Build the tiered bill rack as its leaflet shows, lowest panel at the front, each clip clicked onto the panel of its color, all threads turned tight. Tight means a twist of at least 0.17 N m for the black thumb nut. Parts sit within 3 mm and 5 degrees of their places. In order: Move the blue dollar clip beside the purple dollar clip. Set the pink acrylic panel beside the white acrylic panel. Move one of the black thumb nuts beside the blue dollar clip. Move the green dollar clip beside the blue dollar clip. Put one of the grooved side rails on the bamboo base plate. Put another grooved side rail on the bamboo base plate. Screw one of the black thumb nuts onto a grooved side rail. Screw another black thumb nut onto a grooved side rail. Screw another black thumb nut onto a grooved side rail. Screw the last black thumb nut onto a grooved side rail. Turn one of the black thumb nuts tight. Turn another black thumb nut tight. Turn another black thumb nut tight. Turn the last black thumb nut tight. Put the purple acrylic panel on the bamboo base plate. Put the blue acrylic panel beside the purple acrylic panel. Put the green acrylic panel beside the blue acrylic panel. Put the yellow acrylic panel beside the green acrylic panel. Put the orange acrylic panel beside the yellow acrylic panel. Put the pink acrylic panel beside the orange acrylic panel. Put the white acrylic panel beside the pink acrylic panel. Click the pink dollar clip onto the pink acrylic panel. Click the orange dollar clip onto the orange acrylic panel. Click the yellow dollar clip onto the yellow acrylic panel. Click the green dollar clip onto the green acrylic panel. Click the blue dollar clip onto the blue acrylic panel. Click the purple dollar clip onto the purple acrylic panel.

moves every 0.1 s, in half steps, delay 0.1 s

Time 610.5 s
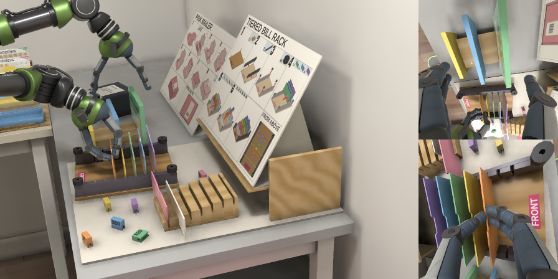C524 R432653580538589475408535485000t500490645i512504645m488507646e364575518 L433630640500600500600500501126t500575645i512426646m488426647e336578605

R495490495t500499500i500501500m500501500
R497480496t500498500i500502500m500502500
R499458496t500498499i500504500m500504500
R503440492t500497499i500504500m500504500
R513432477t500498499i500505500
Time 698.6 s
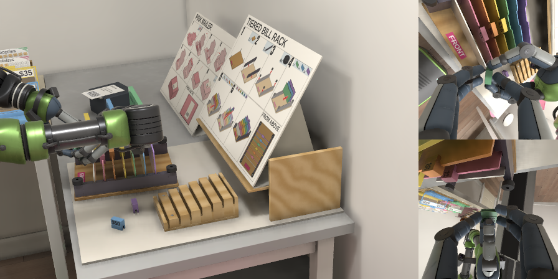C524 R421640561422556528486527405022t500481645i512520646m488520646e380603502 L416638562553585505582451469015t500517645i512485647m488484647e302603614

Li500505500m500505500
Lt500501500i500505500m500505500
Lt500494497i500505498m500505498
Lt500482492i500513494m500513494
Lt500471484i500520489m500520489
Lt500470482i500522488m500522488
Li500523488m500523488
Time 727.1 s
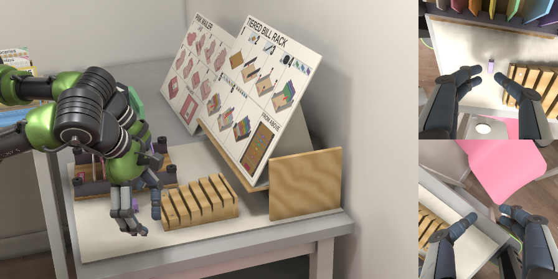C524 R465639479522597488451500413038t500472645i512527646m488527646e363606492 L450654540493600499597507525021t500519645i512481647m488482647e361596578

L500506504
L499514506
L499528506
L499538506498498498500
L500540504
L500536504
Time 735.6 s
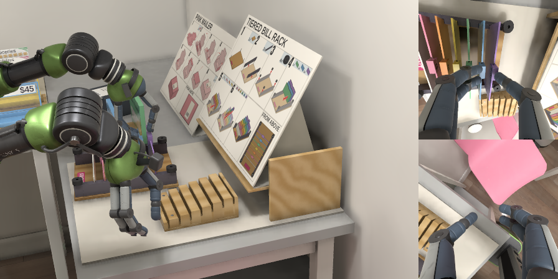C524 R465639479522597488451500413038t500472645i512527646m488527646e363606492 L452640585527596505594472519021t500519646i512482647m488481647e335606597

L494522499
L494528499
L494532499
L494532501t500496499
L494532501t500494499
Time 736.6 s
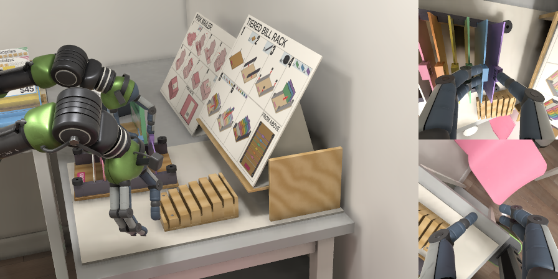C524 R465639479523597488451500413038t500472645i512527646m488527646e363606492 L451642585535594506592465518025t500524646i512482647m488481647e332606597

Lt500489499
L494532501t500488499
Lt500488498
L494534501t500488498
Lt500488498
Lt500487498
Lt500487497
Lm500501499
L492536499t500487497i500501500
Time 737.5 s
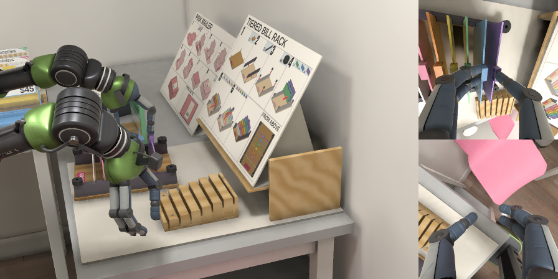C524 R465639479523597488451500413038t500472645i512527646m488527646e363606492 L452642585535593507592464518023t500521646i512481647m488481647e332606597

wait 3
Lm500501500
L492536501
hold
hold
L494518501
L494502501m500501500
L496492501t500489498
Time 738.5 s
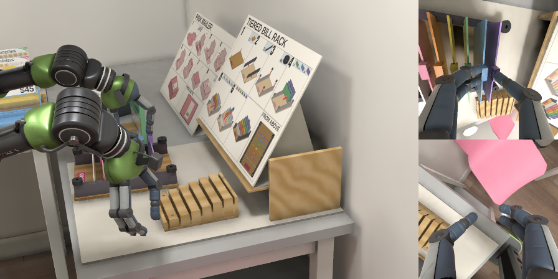C524 R465639479523597488451500413038t500472645i512527646m488527646e363606492 L451642585535594507592465518021t500519645i512481647m488481646e332606597

L496488502
L494478499t500494499m500499500
L496470500t500501500
L496470500t500508501
L498476502t500510502
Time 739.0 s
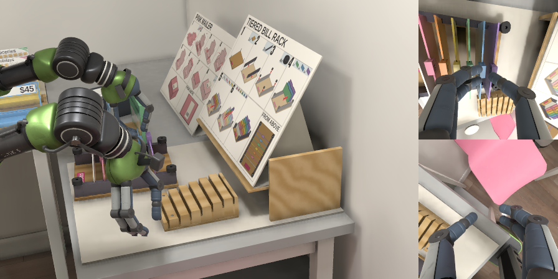C524 R465639479522597488451500413038t500472645i512527646m488527646e363606492 L451638585531595506593469518012t500510644i512482647m488481646e334606597

L498486502
hold
hold
L498498502
hold
hold
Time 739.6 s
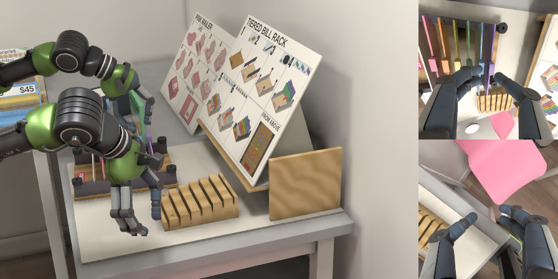C524 R465639479522597488451500413038t500472645i512527646m488527646e363606492 L451635585530595506593469519021t500519646i512482647m488481646e335606597

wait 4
L496510500500500498500
L494520497501500494500
L494528497
L496530498501500494500
L498526500
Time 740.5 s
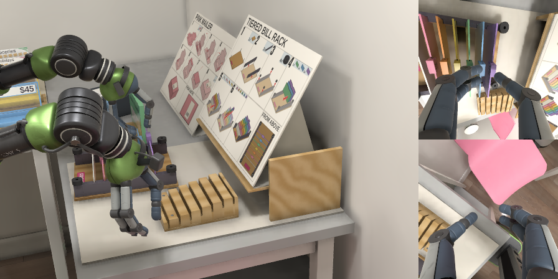C524 R465639479522597488451500413038t500472645i512527646m488527646e363606492 L451638585532594506593467518021t500519646i512482647m488481646e333606597

L498520500
L498514502
hold
L498508502
L500506502t500499499
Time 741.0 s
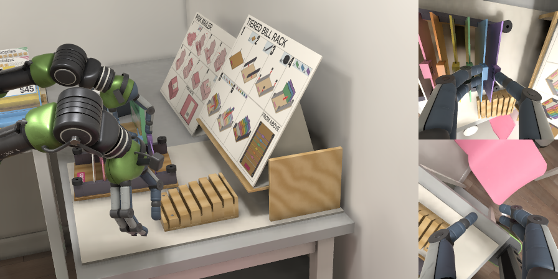C524 R465639479522597488451500413038t500472645i512527646m488527646e363606492 L451641585534594506592465518022t500521646i512482647m488481646e332606597

hold
L500504502t500498499
L498498502t500498500
L498490502t500498500
L498476502t500498500
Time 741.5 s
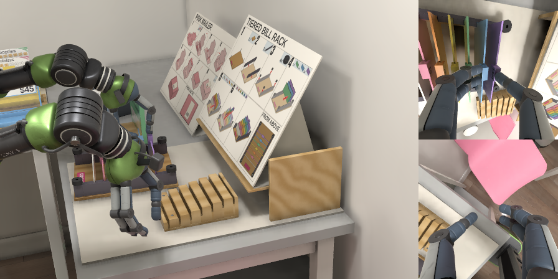C524 R465639479522597488451500413038t500472645i512527646m488527646e363606492 L451642585534594506592465518022t500520645i512482647m488481646e332606597

L498464502
L498462500t500500501
L498466500t500501500
L498478500
hold
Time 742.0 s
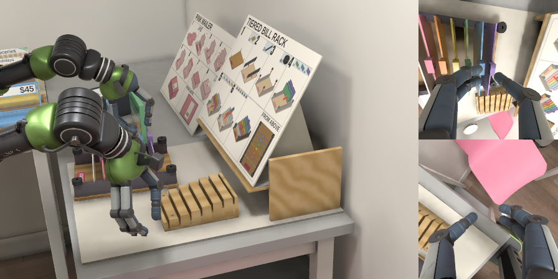C524 R465639479522597488451500413038t500472645i512527646m488527646e363606492 L451635585534594506592466518021t500519646i512482647m488481646e333606597

hold
hold
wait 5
L492500499499500512500
L486502498495500524500
L480504498493500537500
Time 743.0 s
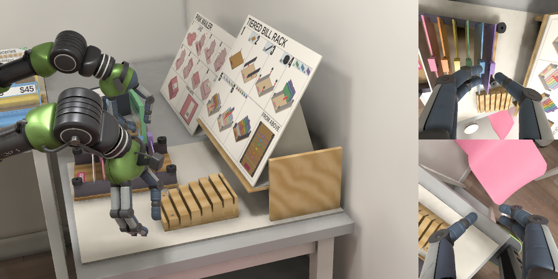C524 R465639479522597488451500413038t500472645i512527646m488527646e363606492 L450635585528596505594471519021t500520645i512482647m488481646e336606596

L478508497491500543500
L480514498493500539500
L484520498494500532500
L488524499
L492526501
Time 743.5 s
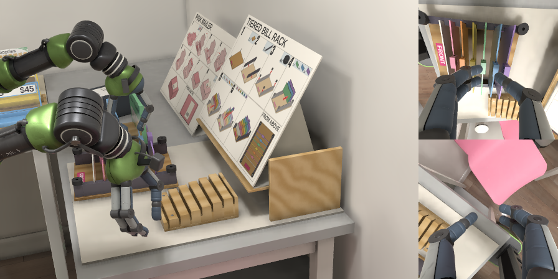C524 R465639479522597488451500413038t500472645i512527646m488527646e363606492 L446638584503600501598497520021t500520645i512482647m488481646e345604595

L496524501500500502500
L498518502
L498510500
hold
L494506499t500501501
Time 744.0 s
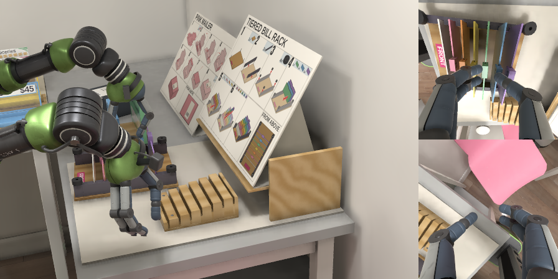C524 R465639479522597488451500413038t500472645i512527646m488527646e363606492 L446641584502600501598498520020t500519645i512482647m488481646e344604595

hold
L492506499
L494504501
L494498501t500502502
L496490501t500503502
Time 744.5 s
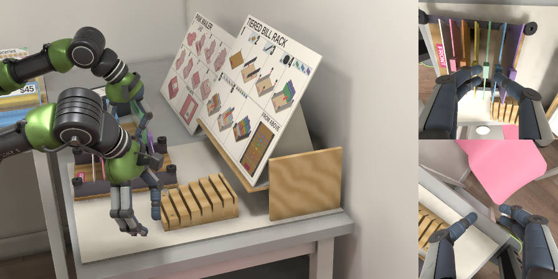C524 R465639479522597488451500413038t500472645i512527646m488527646e363606492 L445641584502600501598498520020t500519645i512482647m488481646e344604595

L498478500
L498466500
L498462500t500499499
L498466502
L498478502
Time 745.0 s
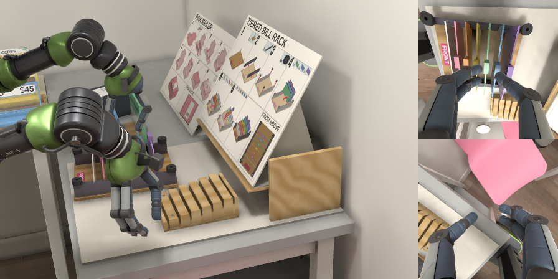C524 R465639479522597488451500413038t500472645i512527646m488527646e363606492 L445636584502600501598498519022t500520646i512482647m488481646e345604595

hold
hold
hold
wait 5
L497496510500498500500t500508500i500492500m500493500
L497494522500494500500t500516500i500484500m500485500
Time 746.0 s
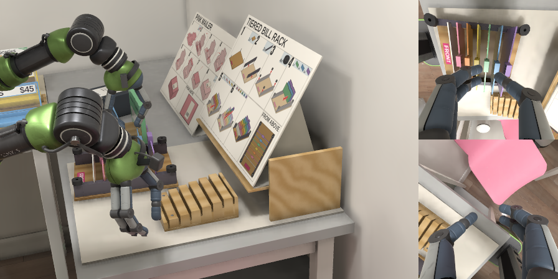C524 R465639479522597488451500413038t500472645i512527646m488527646e363606492 L445634584502600501598498520023t500521646i512481647m488480646e345604595

L497490542498488500500t500523500i500476500m500477500
L497488558498482500500t500523500i500476500m500476500
L497484576500478500500
L498482586500476500500
L497480592500474500500
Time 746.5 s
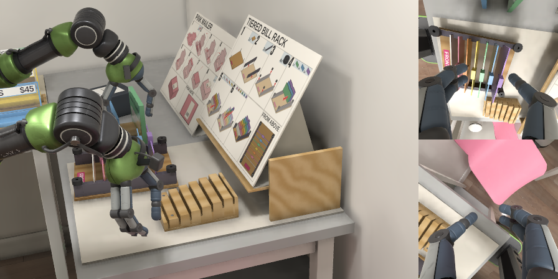C524 R465639479522597488451500413038t500472645i512527646m488527646e363606492 L445632597501600500595499532077t500547646i512453647m488454647e346604598

L497480594500472502500
L497480594500472502500t500501500
L497482594500472502500
L497482594500472500500
L497480594500472500500
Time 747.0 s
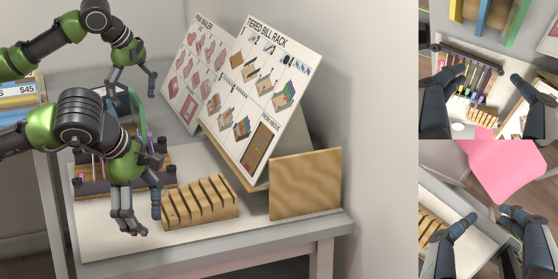C524 R465639479522597488451500413038t500472645i512527646m488527646e363606492 L445628618500600499586500552079t500549646i512452647m488452647e349603602

L495480594502472500500
L495482592502474500500
L496482586502476500500
L497484576500478500500
L497488558500482500500
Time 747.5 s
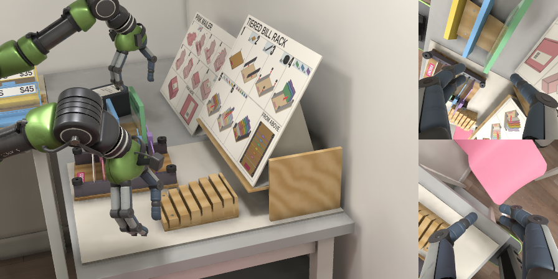C524 R465639479522597488451500413038t500472645i512527646m488527646e363606492 L444624637500600500574500567079t500549646i512452647m488452647e353601607

L497490540500488500500
L497494522
hold
hold
hold
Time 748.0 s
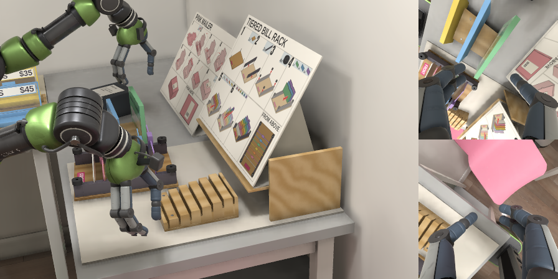C524 R465639479522597487451500413038t500472645i512527646m488527646e363606492 L444623643500600500570500571079t500549646i512452647m488452647e355600609

hold
hold
L498500498
hold
hold
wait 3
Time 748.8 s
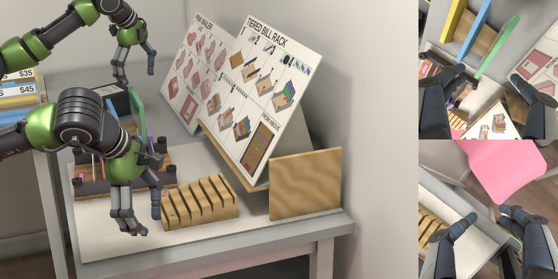C524 R465639479522597487451500413038t500472645i512527646m488527646e363606492 L444623642500600500570500571079t500549646i512452647m488452647e355600609

hold
hold
hold
hold
hold
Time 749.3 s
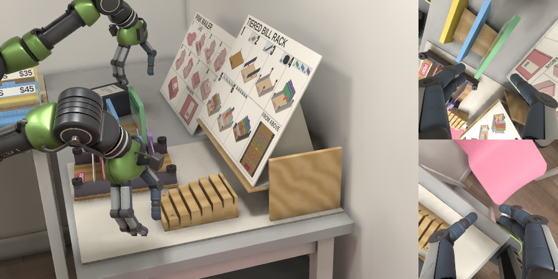C524 R465639479522597487451500413038t500472645i512527646m488527646e363606492 L444623642500600500570500571079t500549646i512452647m488452647e355600609

done
